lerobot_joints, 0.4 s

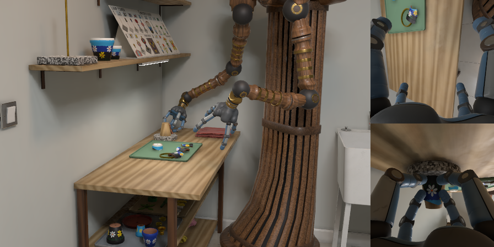R joints -59 -42 81 59 102 -64 -150, 349 -689 859, 62 39 -68, 4 85 52, 40, tips 0 -28 176, 26 0 176, 4 31 178, -31 -4 178. L joints -34 -15 37 117 46 -94 7, 476 145 1012, 14 -60 -79, -99 -5 -13, 195, tips 0 110 179, 110 0 179, 0 -110 179, -110 0 179. Torso joints 632. Base. Camera 1568 2061 1459, -43 -88 -18, -90 43 1
{"right_j1.pos": -58.6, "right_j2.pos": -42.4, "right_j3.pos": 80.7, "right_j4.pos": 58.8, "right_j5.pos": 102.4, "right_j6.pos": -63.7, "right_j7.pos": -150.5, "right_grip.pos": 20, "right_thumb_x.pos": 0.0, "right_thumb_y.pos": -28.4, "right_thumb_z.pos": 176.5, "right_index_x.pos": 25.9, "right_index_y.pos": 0.0, "right_index_z.pos": 175.8, "right_middle_x.pos": 4.2, "right_middle_y.pos": 31.2, "right_middle_z.pos": 178.1, "right_ring_x.pos": -30.8, "right_ring_y.pos": -3.7, "right_ring_z.pos": 178.1, "left_j1.pos": -33.9, "left_j2.pos": -14.8, "left_j3.pos": 37.3, "left_j4.pos": 117.0, "left_j5.pos": 46.0, "left_j6.pos": -94.0, "left_j7.pos": 6.6, "left_grip.pos": 100, "left_thumb_x.pos": 0.0, "left_thumb_y.pos": 109.8, "left_thumb_z.pos": 178.8, "left_index_x.pos": 109.8, "left_index_y.pos": 0.0, "left_index_z.pos": 178.8, "left_middle_x.pos": 0.0, "left_middle_y.pos": -109.9, "left_middle_z.pos": 178.8, "left_ring_x.pos": -109.8, "left_ring_y.pos": 0.0, "left_ring_z.pos": 178.8, "t1.pos": 631.7, "forward.pos": 0.0, "left.pos": 0.0, "turn_left.pos": 0.0}

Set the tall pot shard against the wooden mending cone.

{"right_j1.pos": -58.6, "right_j2.pos": -42.0, "right_j3.pos": 80.7, "right_j4.pos": 58.8, "right_j5.pos": 102.3, "right_j6.pos": -63.4, "right_j7.pos": -150.8, "right_grip.pos": 13, "right_thumb_x.pos": 0.0, "right_thumb_y.pos": -28.4, "right_thumb_z.pos": 176.5, "right_index_x.pos": 25.7, "right_index_y.pos": 0.0, "right_index_z.pos": 175.7, "right_middle_x.pos": 0.2, "right_middle_y.pos": 26.2, "right_middle_z.pos": 176.1, "right_ring_x.pos": -25.6, "right_ring_y.pos": 0.2, "right_ring_z.pos": 176.0, "left_j1.pos": -33.9, "left_j2.pos": -14.8, "left_j3.pos": 37.3, "left_j4.pos": 117.0, "left_j5.pos": 46.0, "left_j6.pos": -94.0, "left_j7.pos": 6.6, "left_grip.pos": 100, "left_thumb_x.pos": 0.0, "left_thumb_y.pos": 109.8, "left_thumb_z.pos": 178.8, "left_index_x.pos": 109.9, "left_index_y.pos": 0.0, "left_index_z.pos": 178.8, "left_middle_x.pos": 0.0, "left_middle_y.pos": -109.9, "left_middle_z.pos": 178.8, "left_ring_x.pos": -109.9, "left_ring_y.pos": 0.0, "left_ring_z.pos": 178.8, "t1.pos": 631.7, "forward.pos": -0.1, "left.pos": -0.1, "turn_left.pos": 0.0}
